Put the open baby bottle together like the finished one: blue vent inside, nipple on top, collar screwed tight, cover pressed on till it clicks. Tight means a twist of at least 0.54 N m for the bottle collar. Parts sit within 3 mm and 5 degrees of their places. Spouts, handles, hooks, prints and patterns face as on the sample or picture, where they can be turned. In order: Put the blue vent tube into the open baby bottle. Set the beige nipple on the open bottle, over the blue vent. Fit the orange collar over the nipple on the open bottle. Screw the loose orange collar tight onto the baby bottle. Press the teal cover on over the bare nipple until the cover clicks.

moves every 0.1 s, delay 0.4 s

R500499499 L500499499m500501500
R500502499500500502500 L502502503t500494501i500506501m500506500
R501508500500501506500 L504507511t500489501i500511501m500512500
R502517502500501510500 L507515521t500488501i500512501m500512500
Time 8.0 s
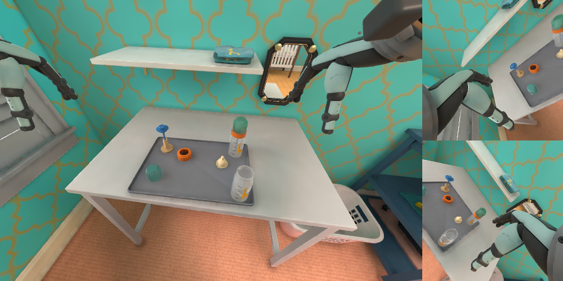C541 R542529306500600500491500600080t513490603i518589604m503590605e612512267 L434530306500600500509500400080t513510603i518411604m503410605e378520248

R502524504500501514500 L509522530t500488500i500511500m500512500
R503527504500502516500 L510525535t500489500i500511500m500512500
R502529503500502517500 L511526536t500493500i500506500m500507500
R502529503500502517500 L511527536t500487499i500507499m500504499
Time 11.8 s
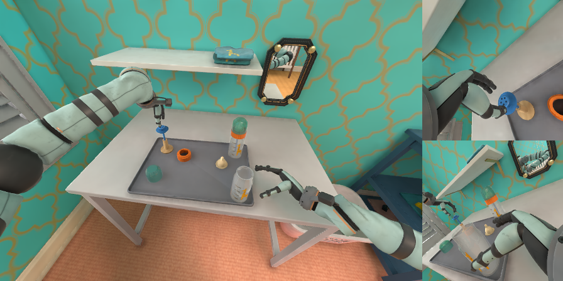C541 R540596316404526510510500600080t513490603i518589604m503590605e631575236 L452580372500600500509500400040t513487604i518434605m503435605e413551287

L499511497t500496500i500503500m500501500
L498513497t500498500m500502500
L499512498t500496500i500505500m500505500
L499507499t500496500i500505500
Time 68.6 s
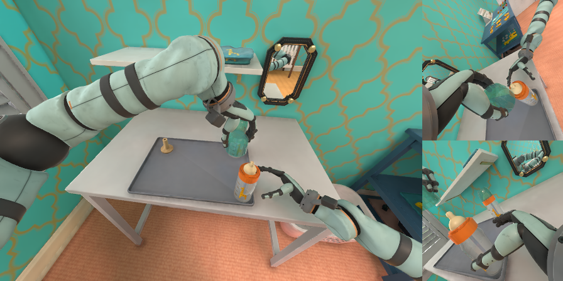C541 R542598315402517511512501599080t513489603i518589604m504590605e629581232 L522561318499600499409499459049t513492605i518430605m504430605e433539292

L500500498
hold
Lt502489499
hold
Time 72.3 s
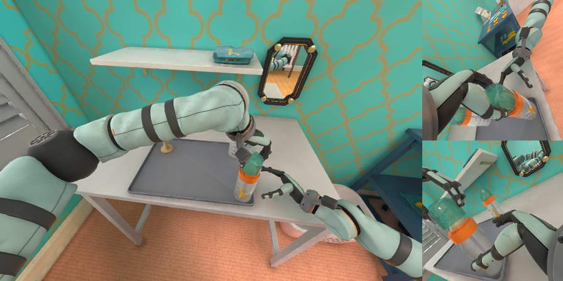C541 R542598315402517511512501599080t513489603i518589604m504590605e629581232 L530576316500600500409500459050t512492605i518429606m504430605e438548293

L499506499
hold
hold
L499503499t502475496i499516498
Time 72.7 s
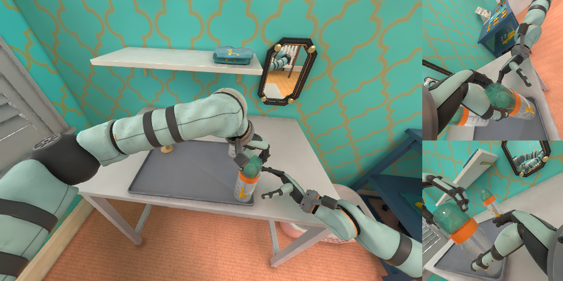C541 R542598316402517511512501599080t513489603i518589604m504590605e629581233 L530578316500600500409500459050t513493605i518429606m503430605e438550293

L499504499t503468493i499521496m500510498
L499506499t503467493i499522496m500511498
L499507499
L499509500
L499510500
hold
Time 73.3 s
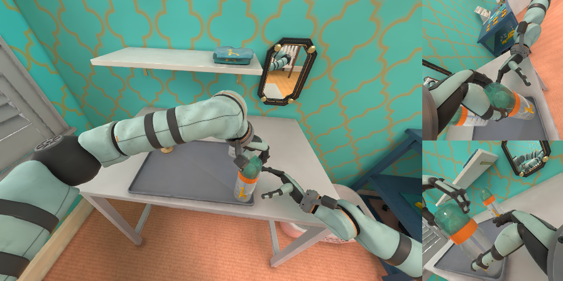C541 R542598316402517511512501599080t513489603i518589604m504590605e629581233 L530579317500600500409500459050t512492604i519429605m503430605e438550293

L498509500
hold
L499508499
hold
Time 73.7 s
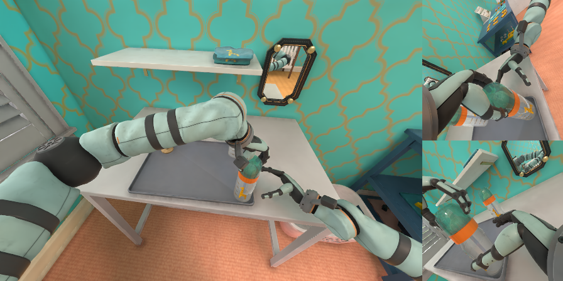C541 R542598316402517511512501599080t513489603i518589604m504590605e629581233 L530580317500600500409500459050t512492604i518429605m503430605e438551294

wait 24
L499506500t503469493i499520497m501510498
L499503500t502473495i499518498m501508499
L499500499t502475496i499516498
L498498499500498500500t502477497i499515499m500507499
L498498499500490500500t502478497i499514499
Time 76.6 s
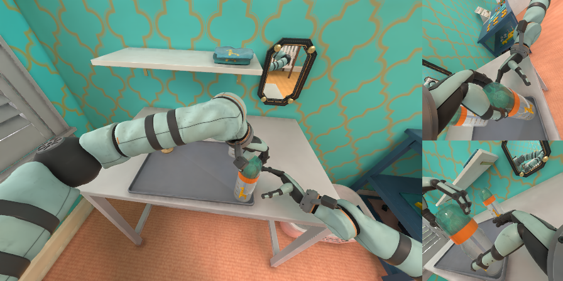C541 R542598316402517511512501599080t513489603i518589604m504590605e629581233 L530580317500600500409500459050t512492604i519429605m503430605e438551294

L499499498500480501500t502479498i499513499m500506499
L499499498500468501500t502480498e507484500
L499499498500460500500
L499499498500464500500t502481498i499513499
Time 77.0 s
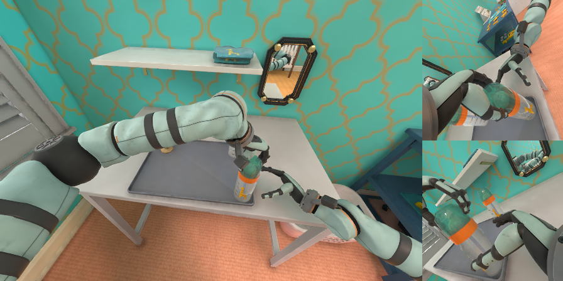C541 R542597315402517511512502599080t513489603i518589604m504590605e629581232 L530579316500600500410500456050t512493604i519429605m503430605e437549293

L499499499500474500500
L499499499500486500500
Li499512499
Lt501481498
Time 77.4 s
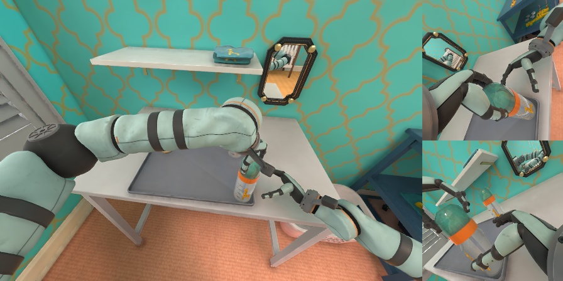C541 R542597315402517511512501599080t513489603i518589604m504590605e629581232 L530579316500600500442500419051t512493605i518429605m503430605e442540293

hold
hold
hold
hold
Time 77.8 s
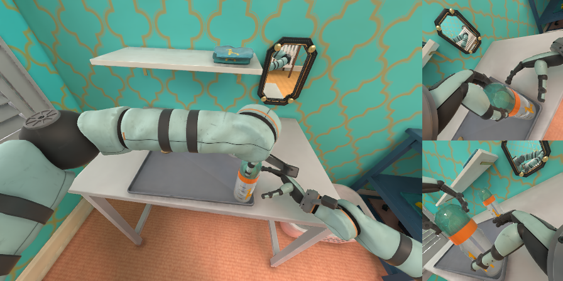C541 R542597315402517511512501599080t513489603i518589604m504590605e629581232 L529579316500600500458500409051t512493604i518429605m503430605e444537292

L499500499
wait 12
Lt500482498m501505499
Lt500492500i500506500m500503500
L499499498t500501500i500499500m499500500
Lm500499500
L499497499t500501500i500498500m500498500
L499488499t500502500i500498500m500498500
L499477498t500503500i500497500m500497500
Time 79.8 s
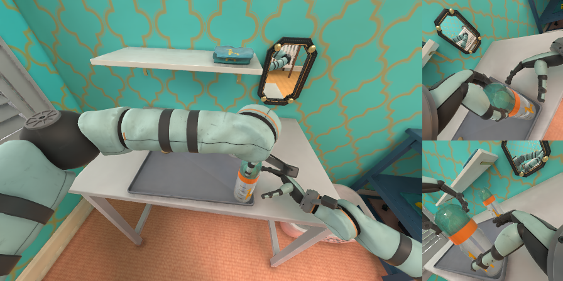C541 R542597315402517511512501599080t513489603i518589604m504590605e629581232 L529579316500600500457500410052t512494605i518428605m503430605e444537292

L497466495t500508500i500492500m500491500
L493459491500499500500m501491500
L486464480t501505500
L480475470t501501500
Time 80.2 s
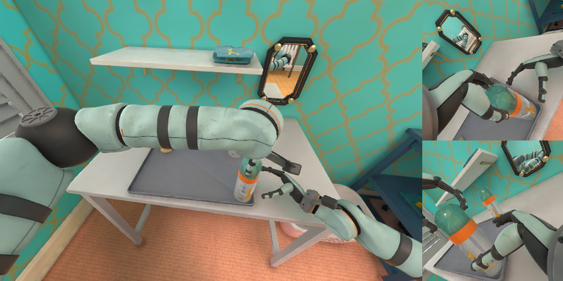C541 R542597315402517511512501599080t513489603i518589604m504590605e629581232 L529574316500600500457499410057t512496605i518426605m503427605e444534292

L481485472
L486491479
L493495489
hold
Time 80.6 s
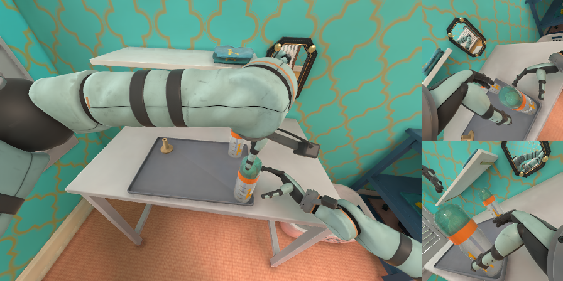C541 R542597315402517511512501599080t513489603i518589604m504590605e629581232 L524560308500600500458500409072t513503605i518419605m503419605e439522289

hold
hold
hold
hold
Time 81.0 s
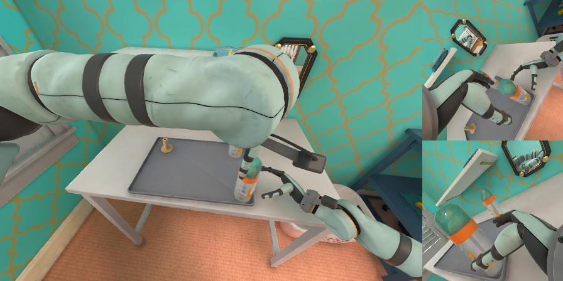C541 R542597315402517511512501599080t513489603i518589604m504590605e629581232 L521558303500600500458500409072t513503605i518419605m504418605e436519288

L498498498
hold
L499498499
hold
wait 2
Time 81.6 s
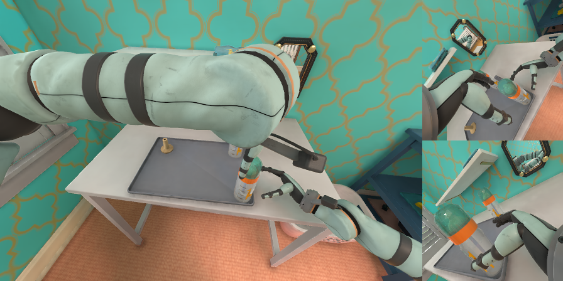C541 R542597315402517511512501599080t513489603i518589604m504590605e629581232 L521558303500600499458499409072t513503605i518419605m504418605e436519288

hold
hold
hold
hold
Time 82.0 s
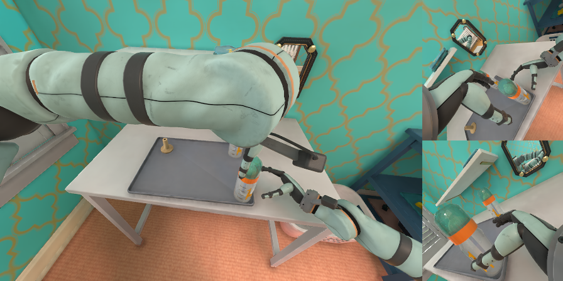C541 R542597315402517511512501599080t513489603i518589604m504590605e629581232 L521557303500600499458499409072t513503605i518419605m504418605e436519287

hold
hold
hold
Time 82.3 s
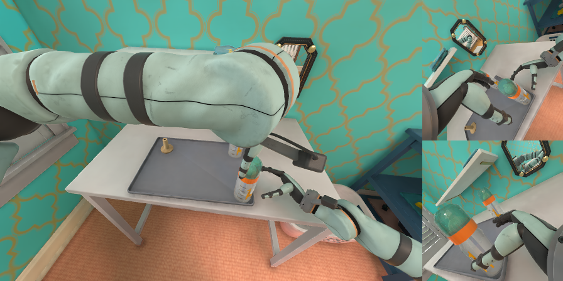C541 R542597315402517511512501599080t513489603i518589604m504590605e629581232 L521557303500600499458499409072t513503605i518419605m504418605e436519288

hold
hold
hold
hold
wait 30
done
